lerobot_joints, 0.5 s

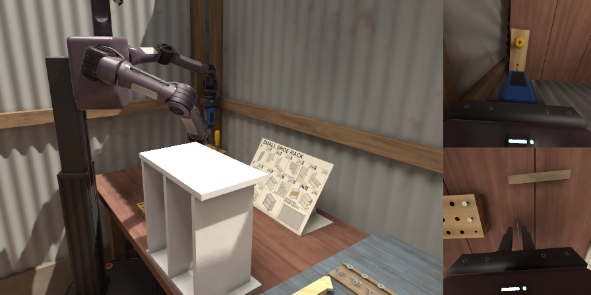R joints 69 11 -124 75 -48 -11 40, 408 -55 44, 0 0 -100, 89 45 0, 18. L joints 96 53 -131 49 -64 25 -153, 527 563 259, 0 0 -100, -90 -45 0, 42. Torso joints 871. Base. Camera 340 -1402 711, 13 94 -31, 99 -13 1
{"right_j1.pos": 69.3, "right_j2.pos": 10.9, "right_j3.pos": -124.0, "right_j4.pos": 75.1, "right_j5.pos": -48.5, "right_j6.pos": -10.9, "right_j7.pos": 39.7, "right_grip.pos": 16, "left_j1.pos": 96.5, "left_j2.pos": 53.1, "left_j3.pos": -130.5, "left_j4.pos": 48.6, "left_j5.pos": -64.1, "left_j6.pos": 25.5, "left_j7.pos": -153.4, "left_grip.pos": 38, "t1.pos": 871.5, "forward.pos": 0.0, "left.pos": 0.0, "turn_left.pos": 0.0}

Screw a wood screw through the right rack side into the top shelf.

{"right_j1.pos": 67.4, "right_j2.pos": 9.4, "right_j3.pos": -124.6, "right_j4.pos": 71.5, "right_j5.pos": -47.2, "right_j6.pos": -10.3, "right_j7.pos": 38.0, "right_grip.pos": 16, "left_j1.pos": 96.6, "left_j2.pos": 53.2, "left_j3.pos": -130.5, "left_j4.pos": 48.7, "left_j5.pos": -64.2, "left_j6.pos": 25.4, "left_j7.pos": -153.4, "left_grip.pos": 29, "t1.pos": 871.6, "forward.pos": 0.0, "left.pos": 0.0, "turn_left.pos": 0.0}
